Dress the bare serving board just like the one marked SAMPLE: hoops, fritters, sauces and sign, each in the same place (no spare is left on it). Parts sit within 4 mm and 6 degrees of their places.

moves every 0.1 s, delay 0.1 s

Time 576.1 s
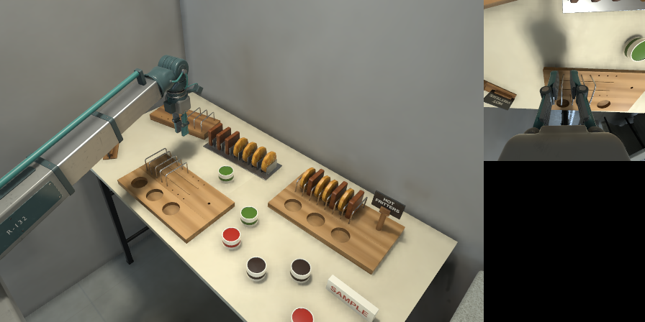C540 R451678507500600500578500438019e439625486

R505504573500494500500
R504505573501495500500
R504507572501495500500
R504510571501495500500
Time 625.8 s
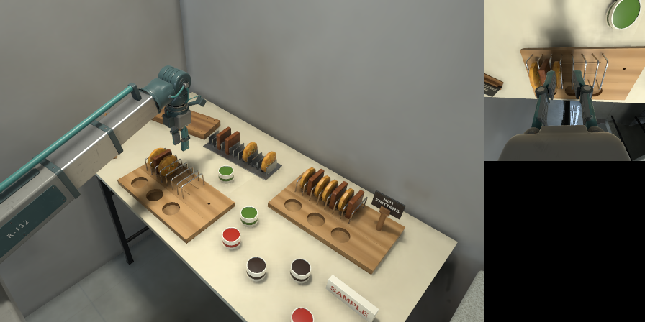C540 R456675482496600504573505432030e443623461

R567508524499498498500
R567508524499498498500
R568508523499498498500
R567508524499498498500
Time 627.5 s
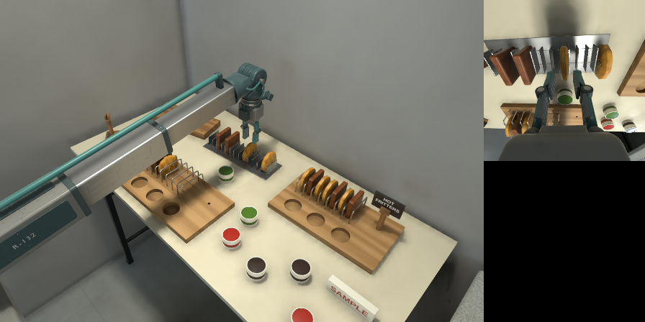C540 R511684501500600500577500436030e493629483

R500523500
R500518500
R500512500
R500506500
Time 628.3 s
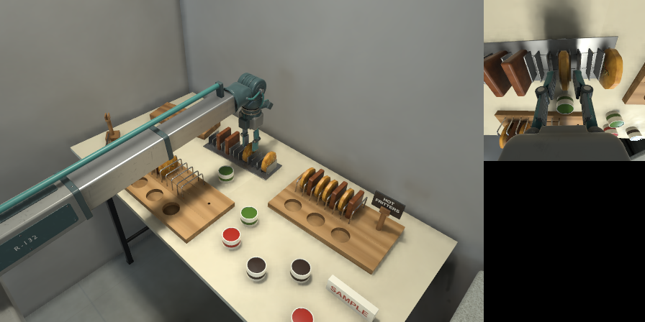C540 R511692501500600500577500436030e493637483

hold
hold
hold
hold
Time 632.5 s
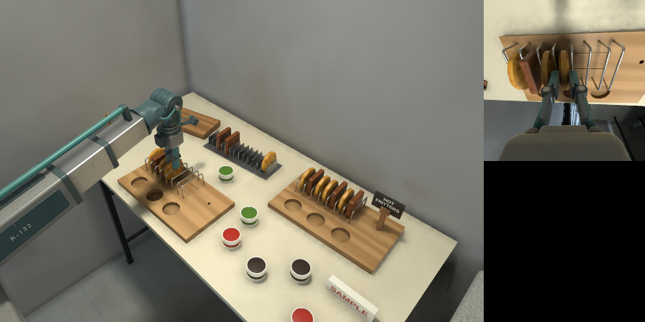C540 R447688473496600504572506431017e435634451

hold
R500500500500500500503
hold
R500493500
R500481500
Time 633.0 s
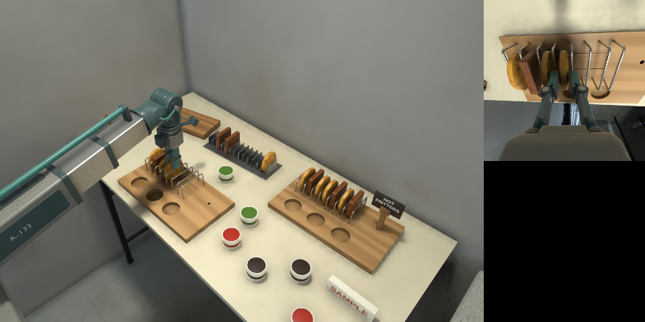C540 R447688473496600504572506431020e435634451

R502467502
R505457507
R514460518500499500510
R526473532499499499500
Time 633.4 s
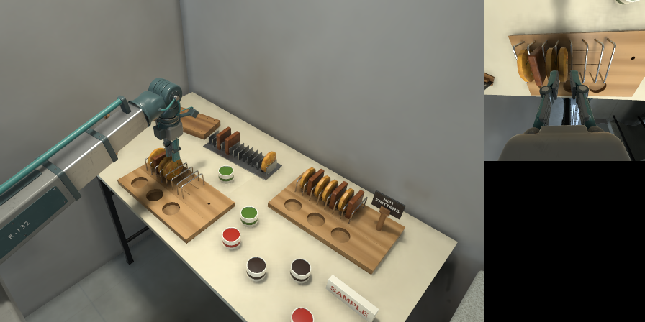C540 R448678474496600504572506431021e435628451

R536488545499498499500
R543500553498498499500
R545506556499498499500
R545509557499498498500
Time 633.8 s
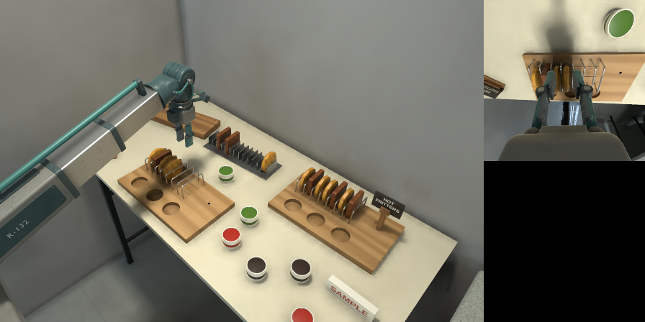C540 R458674487497600503574504432030e444622463

R545510556499497498500
R545510557499497498500
R545511557499497498500
R545513556499498498500
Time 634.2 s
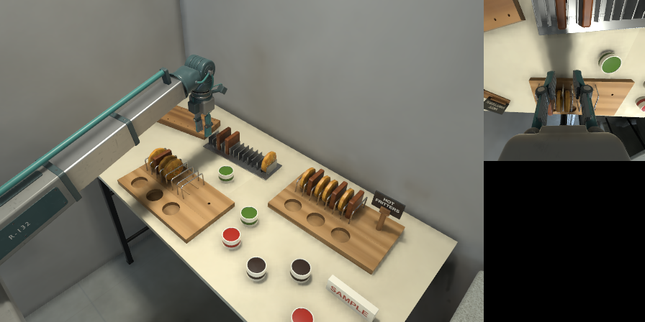C540 R472677504498600501575502434030e457624481

R540515550499498498500
R533517541
R523515528
R513511516
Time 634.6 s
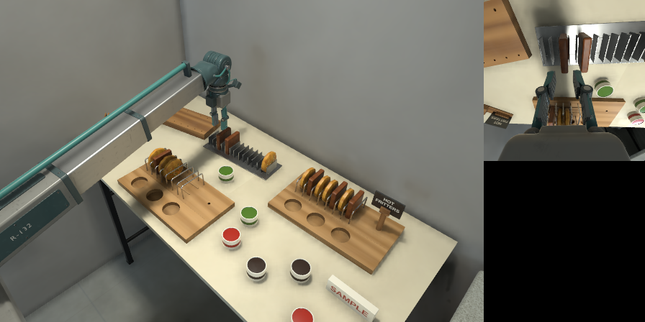C540 R484682519500600500577500436030e469627497

hold
hold
hold
hold
R499508500500499500500
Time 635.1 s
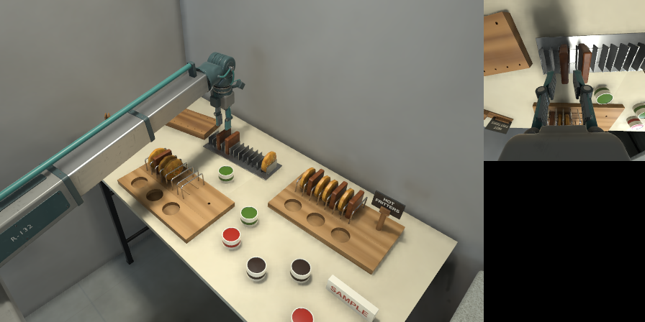C540 R486684521500600500577500436030e472629501

R499516499
R499523499
R500524500
R500519500
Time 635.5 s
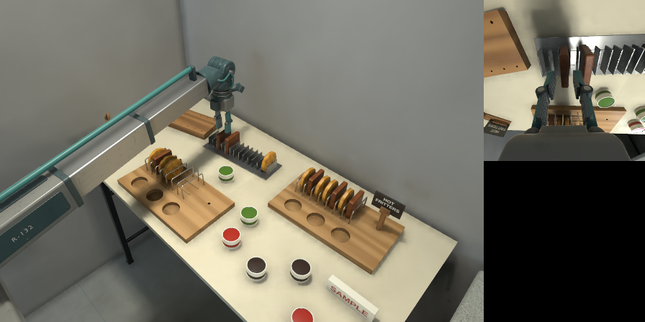C540 R486688521500600500577500437030e471632501

R500512500
hold
hold
R500501500500500500485
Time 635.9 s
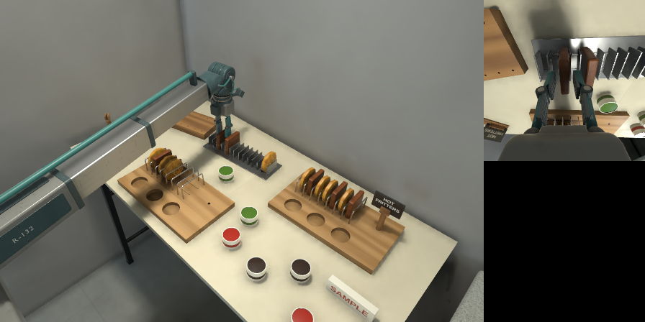C540 R486692521500600500577500437030e471637501

hold
hold
hold
R500498500
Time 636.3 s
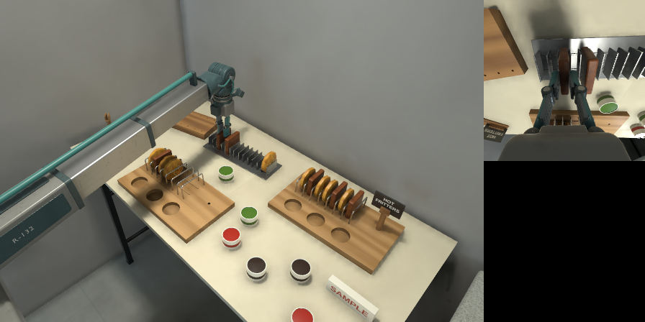C540 R486692521500600500577500437016e471637501

R500487500
R500474500
R499461499
R497455496
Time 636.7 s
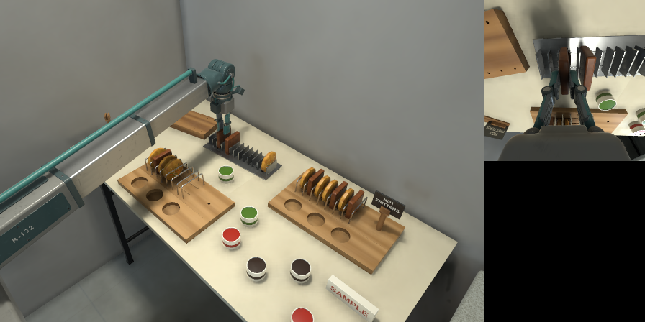C540 R486688521500600500577500437015e471635501

R489459482500501500500
R479465466500502501500
R470473452501502501500
R465477445501502502500
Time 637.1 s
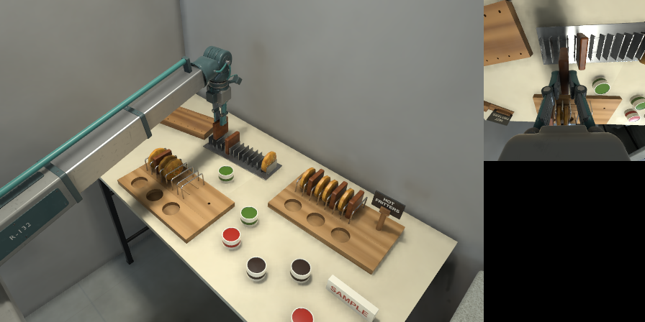C540 R483676516500600500577500436015e469623497

R463480442501502502500
R463481441501502502500
R463481441501503501500
R463481441501503501500
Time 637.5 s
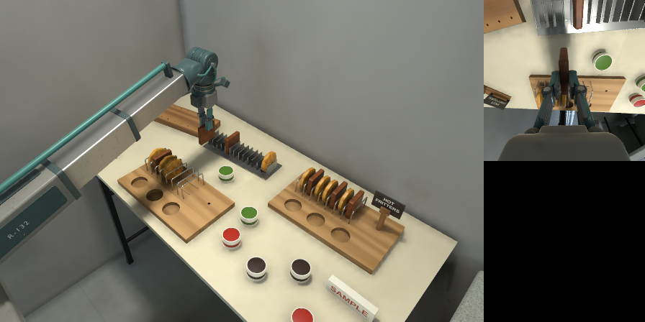C540 R471669498498600502575503434015e459618480

R463482441501503502500
R463485441501502502500
R464497443501502502500
R467510448501502501500
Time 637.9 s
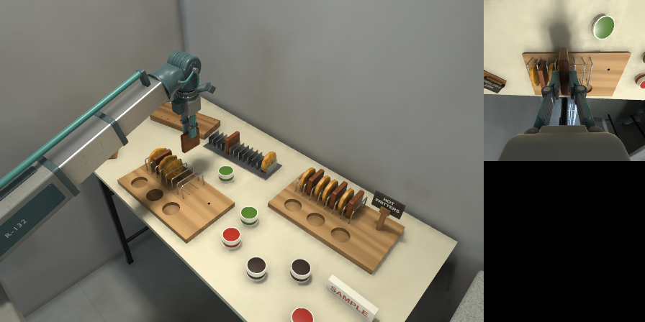C540 R460664480497600503573505432015e448614462

R475523461
R485528476500501501500
R493523489
hold
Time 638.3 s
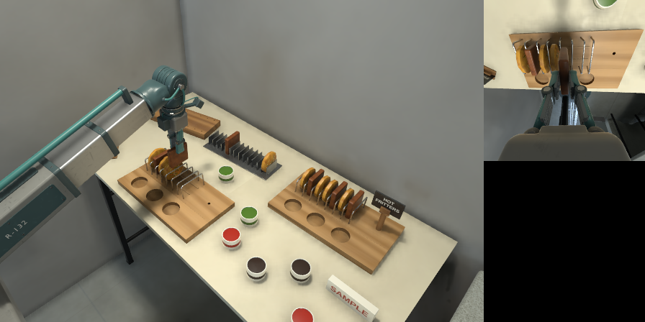C540 R452670469496600504572506431015e440618448

hold
hold
hold
hold
R500507499
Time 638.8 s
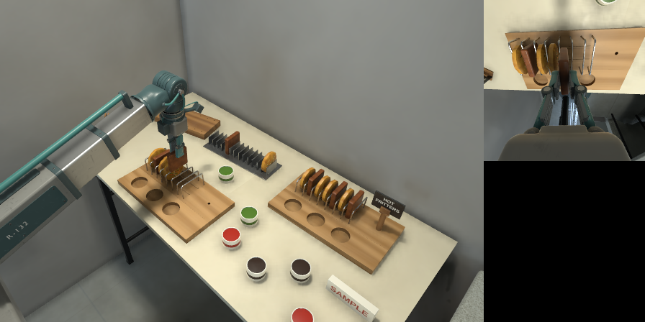C540 R452672468496600504572506431015e439621447

R499514499
R499520499
R500523499
R500527500
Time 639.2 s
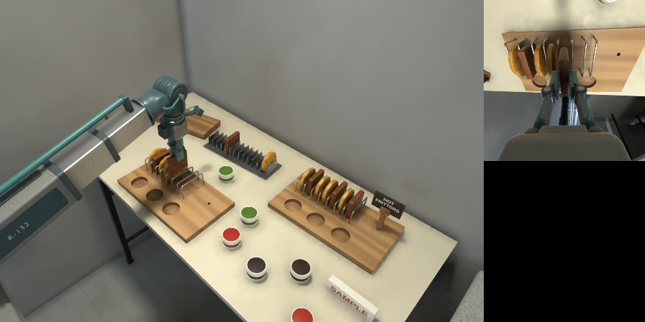C540 R452676468495600504572506431015e439624447

R500531500
R500529500
R500524500
R500515500
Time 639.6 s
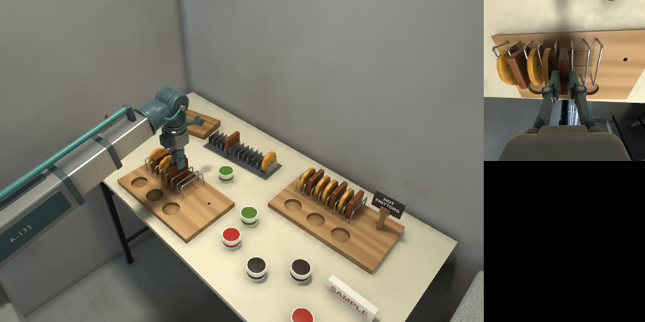C540 R452685468495600504572506431015e439631446

hold
hold
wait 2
R500500500500500500504
hold
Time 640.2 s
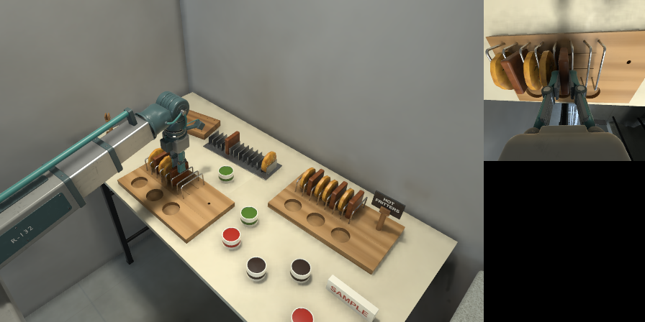C540 R452688468496600504572506431015e439634446

R500493500
R500479500
R503465501500500500511
R510454503
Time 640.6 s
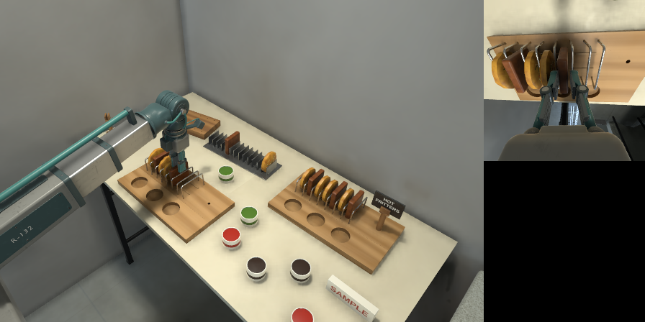C540 R452686468496600504572506431019e439633446

R524459506
R543473512499499499500
R558490516499498499500
R568501519
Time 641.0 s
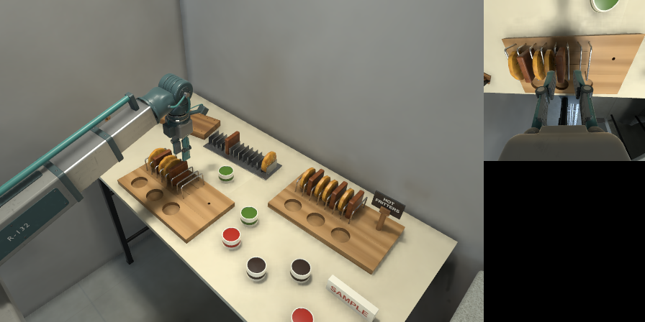C540 R458674469496600504572506431030e444622448

R572506520499498499500
R574507520499498498500
R574508520499498498500
R574508520499497498500
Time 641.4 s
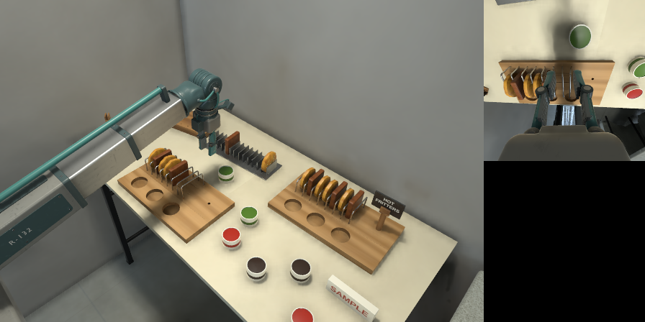C540 R479675475497600503574504433030e464622456

R574508520
R574508520499497498500
R573509521
R573510520498498498500
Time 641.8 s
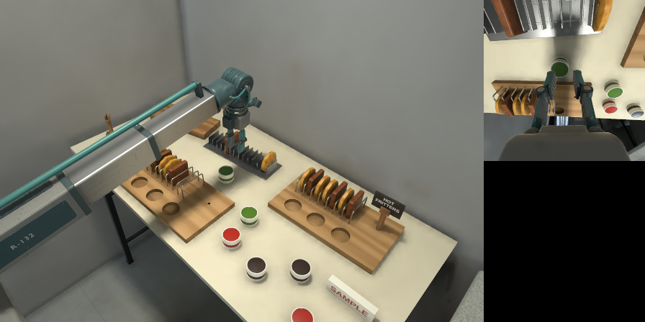C540 R501677481498600502576503435030e484624463

R566513518
R554516514
R537516510500499499500
R520511506500499499500
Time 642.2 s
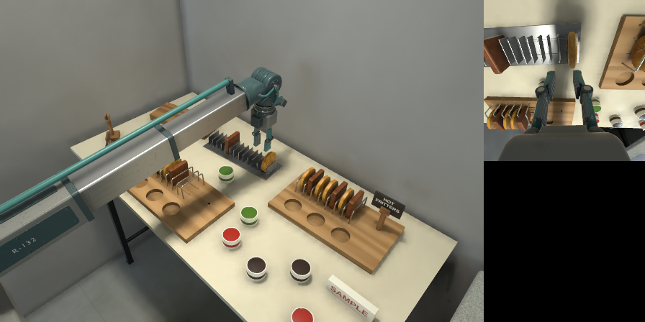C540 R522681487499600500577501436030e504627470

hold
hold
hold
hold
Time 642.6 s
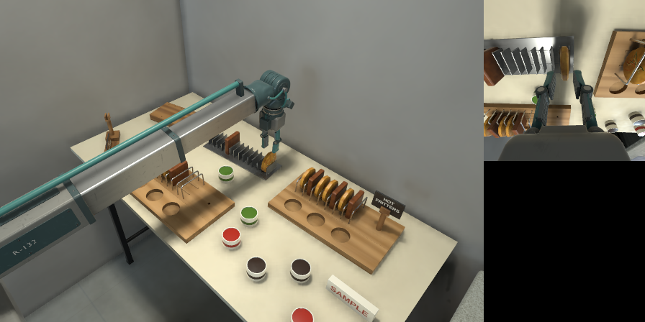C540 R527683488500600500577500437030e508629472

R500509499
R500517498
R500524498
R500524499
R499518500
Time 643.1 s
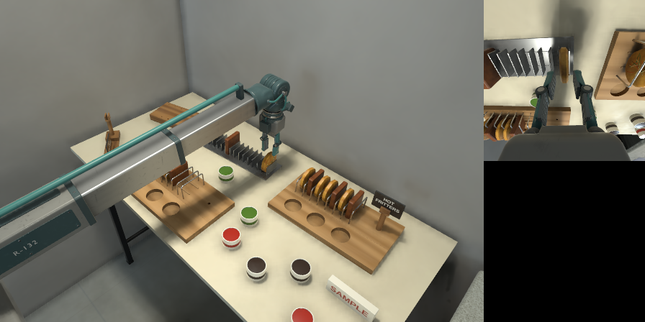C540 R527687488500600500577500437030e508632472

R499511500
R500505500
hold
R500501500500501500486
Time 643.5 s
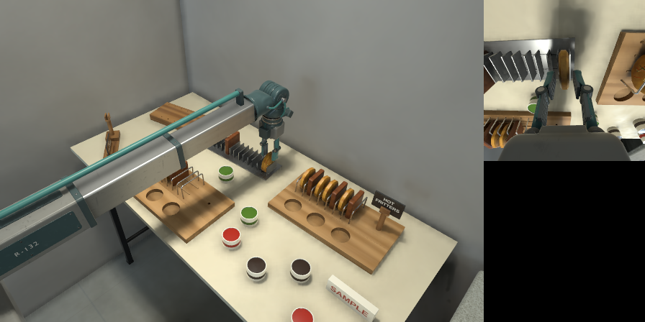C540 R527692488500600500577500437030e508637472

hold
hold
R500500500500500500500
R500498500
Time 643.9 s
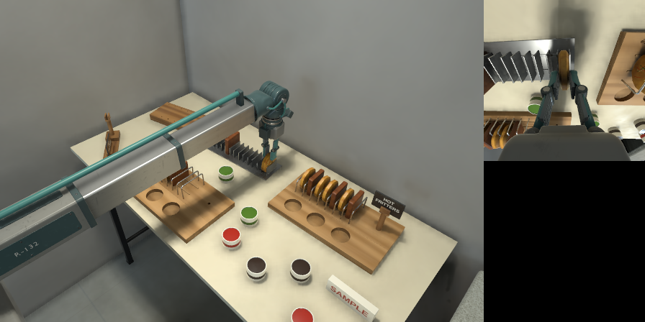C540 R527692488500600500577500436017e508637472

R500487500
R500473500
R500459500
R497452499
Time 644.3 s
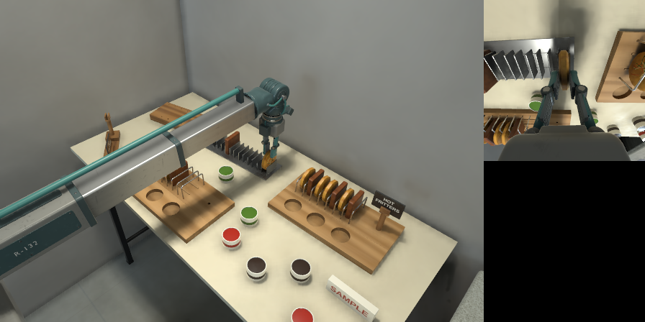C540 R527688488500600500577500436017e508634472

R482460494
R464471487501501501500
R445483480501502501500
R435490477501502501500
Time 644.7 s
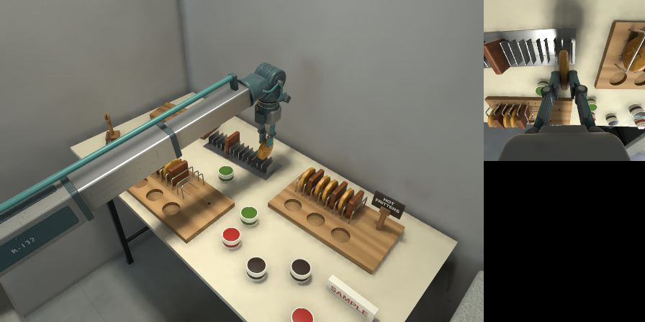C540 R521676486500600500577500436017e504623470

R430493475501502501500
R429495474501502502500
R429495474501502502500
R428495474501502502500
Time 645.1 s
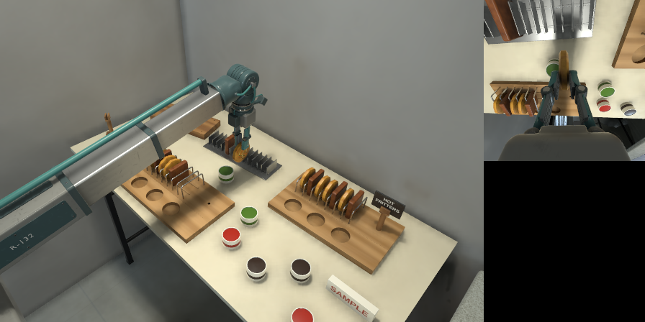C540 R500674478499600502575502434017e485621462

R428495475501502502500
R428495474501502502500
R428496474501502502500
R430498475501502502500
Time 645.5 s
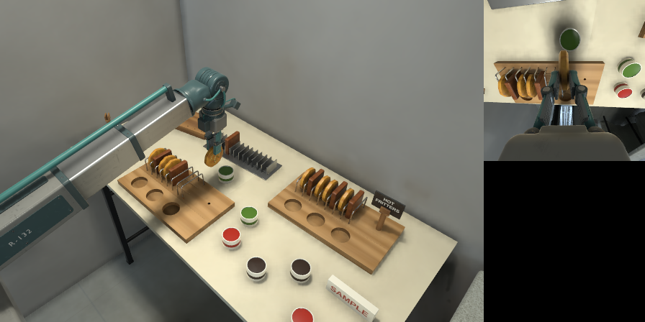C540 R478672471497600503574504433017e465620453

R439500478501502501500
R451502482
R469503488
R484502494500501501500
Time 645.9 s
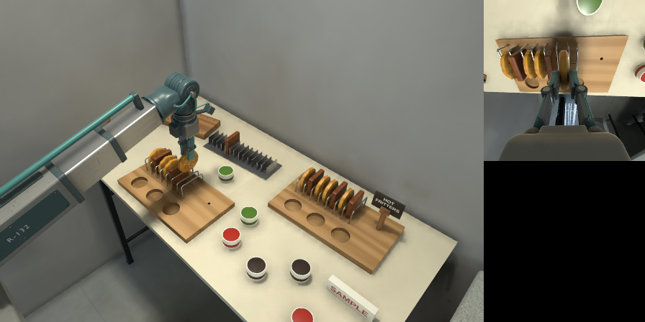C540 R460672464497600504572505431017e447620444

R494501498
hold
hold
R500507500
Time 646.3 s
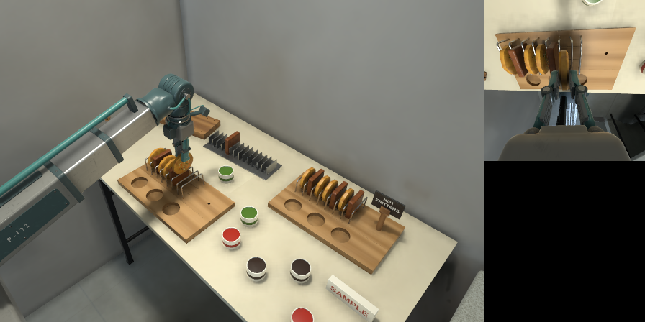C540 R457672463496600504572506431017e443621443

R500514499
R500520499
R500523499
R500527500
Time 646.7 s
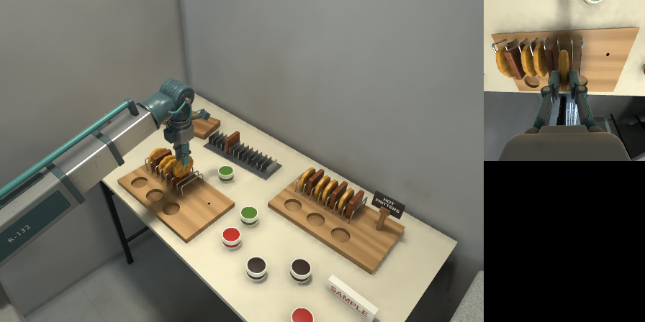C540 R457676463496600504572506431017e443624442

R500531500
R499529500
R499524500
R499515500
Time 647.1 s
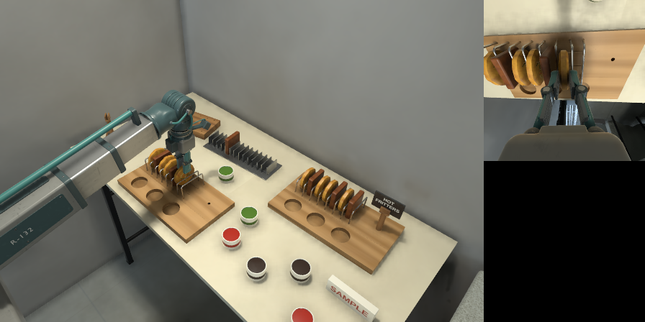C540 R457685463496600504572506431017e443631442

hold
hold
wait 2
R500501500500500500503
hold
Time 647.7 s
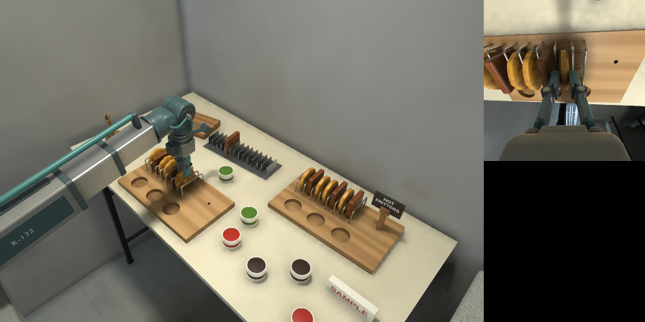C540 R457688463496600504572506431017e443634442

R500493500
R500480500
R502466503
R506456508
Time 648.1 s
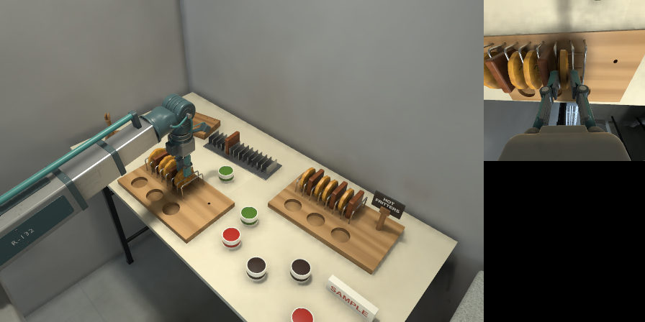C540 R457686463496600504572506431020e443633442

R514460520500499500510
R525473535499498499500
R534489548
R541500556498497499500
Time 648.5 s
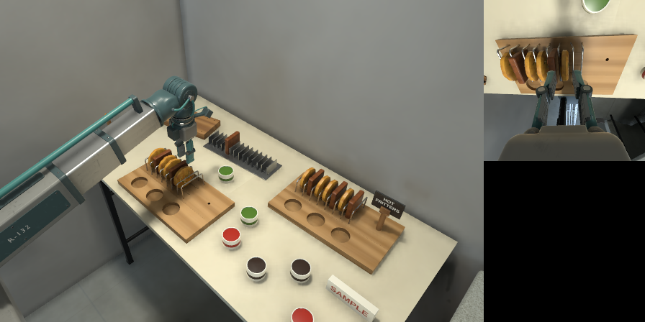C540 R460674468496600504572506431030e446623447

R543506559
R543509559499497498500
R543510560499498498500
R542510560499497498500
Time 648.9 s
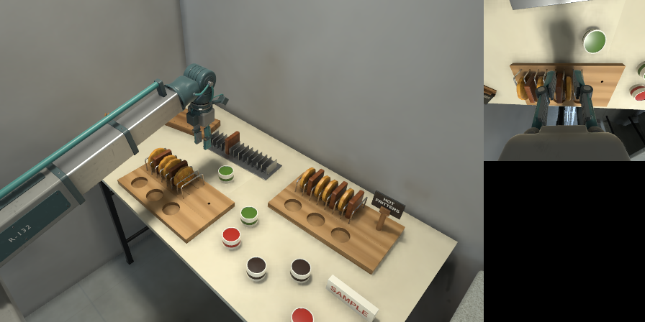C540 R473675485497600502574504433030e459623465

R542511560499498498500
R542514559499497498500
R538515553
R532517543
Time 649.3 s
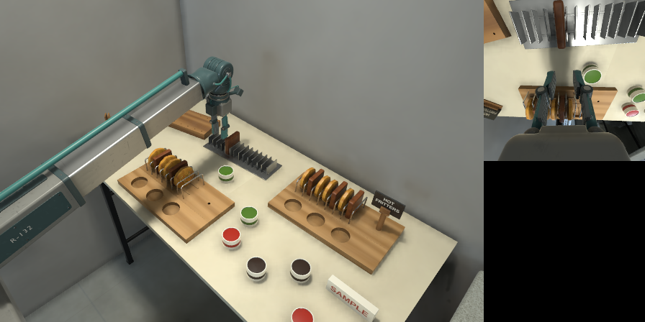C540 R486678503499600501576501435030e471625483

R522515530500499499500
R512511517
hold
hold
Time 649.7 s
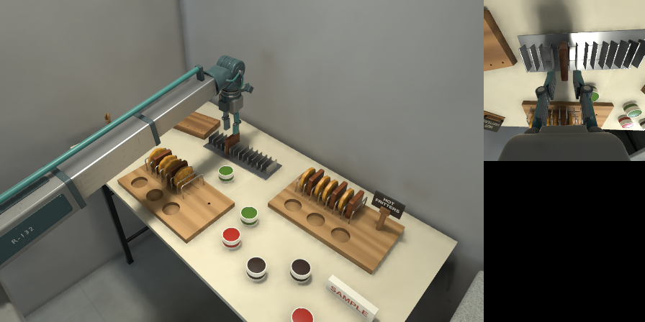C540 R494683514499600500577500436030e479629495

hold
hold
R500508500
R500516500500499500500
R500523500
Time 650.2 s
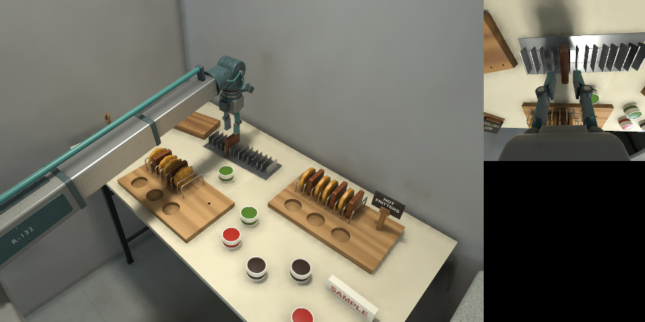C540 R494684515500600500577500436030e479630495

R500524500
R500518500
R500512500
hold
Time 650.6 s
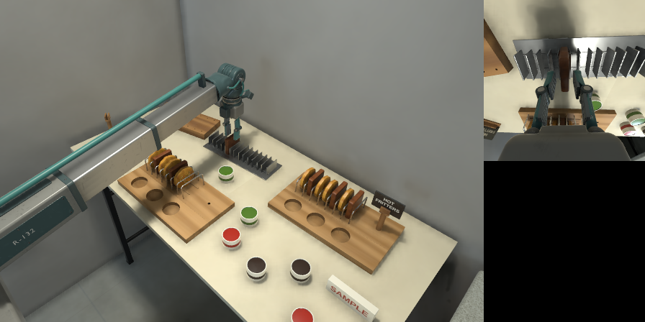C540 R494691515500600500578500437030e479636495

hold
hold
R500500500500500500485
hold
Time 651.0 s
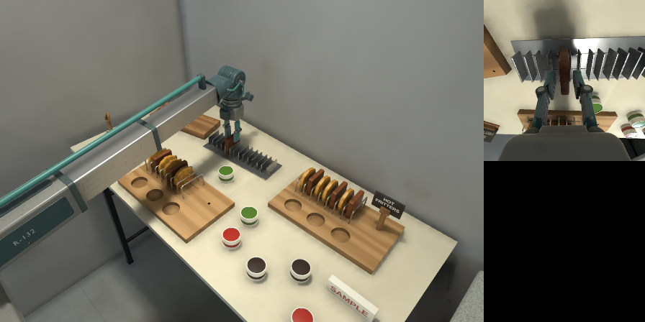C540 R494692515500600500578500437030e479637495

hold
hold
hold
hold
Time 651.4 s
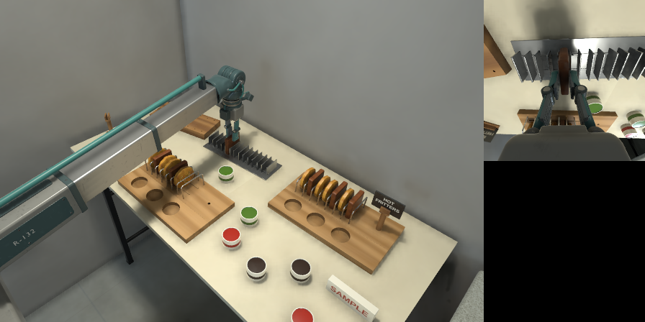C540 R494692515500600500578500437016e479637495

R500493500
R500481500
R500467499
R500456498
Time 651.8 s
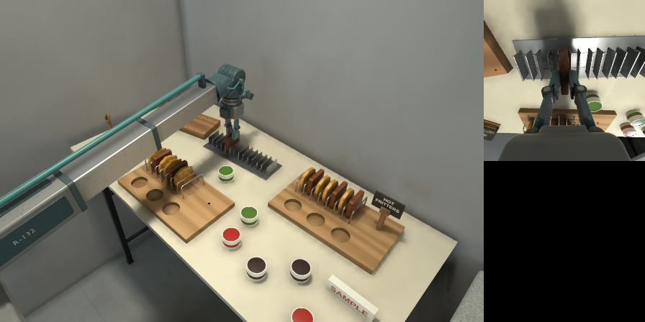C540 R494689515500600500578500437015e479636495

R494454489500501500500
R486457475
R476464459501502501500
R470471447501502501500
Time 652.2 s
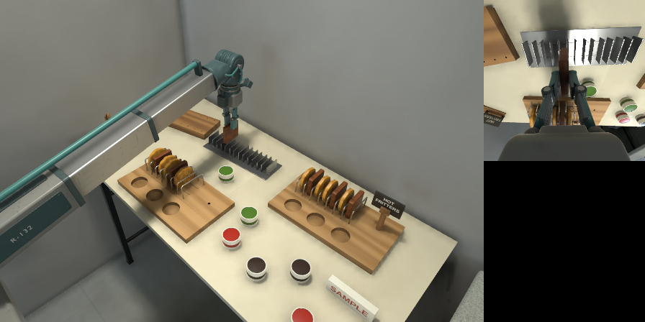C540 R492676511500600500577500436015e478624493

R467476441501502502500
R466480439501502502500
R465481439501503502500
R465483438
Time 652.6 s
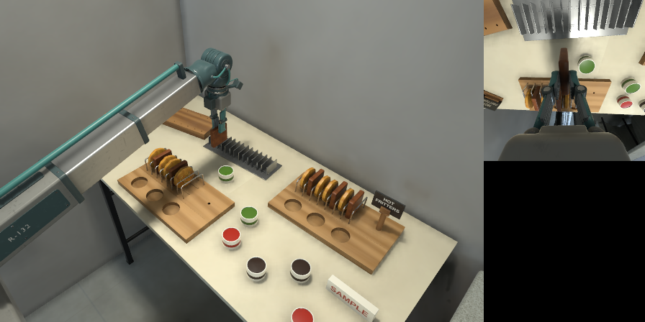C540 R482668493498600502576502435015e469617476

R465485438501503501500
R465488437501503501500
R465497439501503502500
R466507440
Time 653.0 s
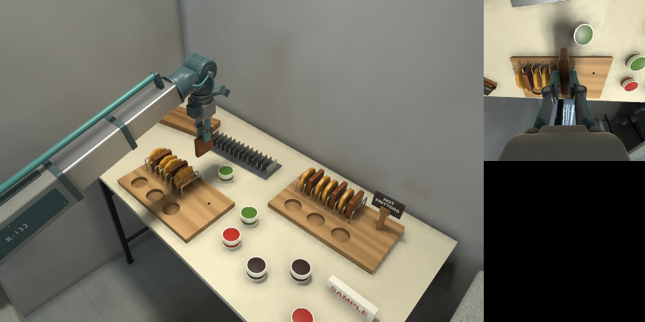C540 R472664475497600503574504432015e458613457

R471519450501502502500
R480527464
R488526480
hold
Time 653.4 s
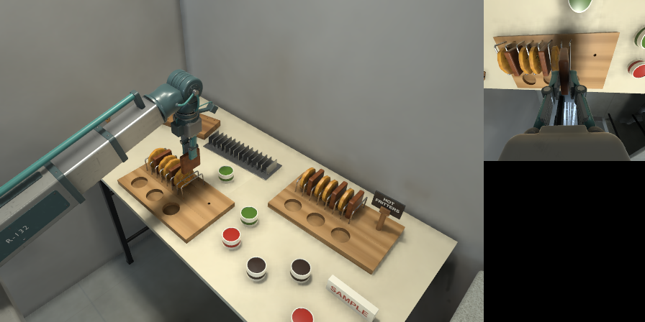C540 R463669460496600505572506431015e449617441

R498509497
hold
hold
hold
